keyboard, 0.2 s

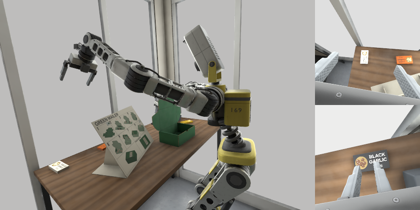R -26 317 1448, -32 91 25, 61 0 79, 25. L -394 -21 733, -61 75 26, 63 27 73, 110. Base. Camera 438, -1 17 99, 100 7 0

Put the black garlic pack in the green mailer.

R> a2 f14 w1
